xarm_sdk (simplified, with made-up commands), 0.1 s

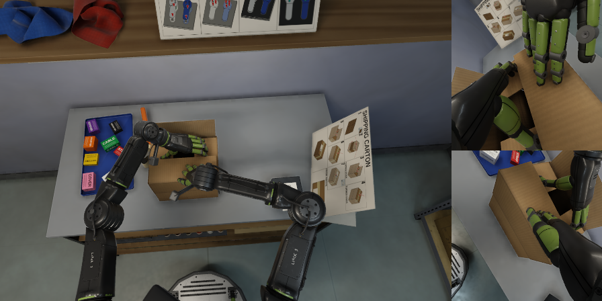R 459 -46 225, -26 -14 -96, 84 45 -29, 33, tips 55 104 74, 27 144 97, 3 160 94, -18 145 98, -40 123 85. L 614 11 194, -1 1 -100, -4 100 1, 96, tips 16 36 106, 24 -131 106, 4 -131 108, -13 -131 104, -31 -125 83. Base. Camera 124 -110 1237, 44 -4 -90, -6 -100 1
right.set_servo_cartesian([459.0, -46.0, 225.0, -162.9, 0.2, 118.0])
right.set_gripper_position(290)
right.move_thumb(55.2, 103.9, 74.2)
right.move_index(26.8, 143.6, 96.8)
right.move_middle(3.0, 159.7, 93.7)
right.move_ring(-18.2, 144.8, 97.9)
right.move_little(-39.9, 122.5, 85.3)
left.set_servo_cartesian([613.7, 10.7, 194.0, 179.4, -0.5, -177.6])
left.set_gripper_position(850)
left.move_thumb(16.1, 36.3, 105.7)
left.move_index(23.6, -130.6, 105.7)
left.move_middle(4.4, -131.0, 107.9)
left.move_ring(-12.6, -130.7, 104.4)
left.move_little(-30.8, -125.0, 83.0)
base.move(0.0, 0.0, 0.0)

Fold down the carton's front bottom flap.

right.set_servo_cartesian([458.7, -48.6, 218.0, -159.7, 0.1, 116.8])
right.set_gripper_position(288)
right.move_thumb(55.3, 103.9, 74.1)
right.move_index(26.7, 143.0, 97.2)
right.move_middle(-6.0, 160.3, 91.5)
right.move_ring(-17.7, 145.9, 95.8)
right.move_little(-40.3, 122.7, 85.2)
left.set_servo_cartesian([612.2, 9.5, 228.6, 180.2, -0.1, -178.5])
left.move_thumb(17.9, 37.7, 104.5)
left.move_index(30.2, -133.9, 102.4)
left.move_middle(3.9, -131.0, 108.0)
left.move_ring(-12.4, -130.9, 104.7)
left.move_little(-31.5, -124.5, 83.5)
base.move(-0.1, -0.1, 0.0)
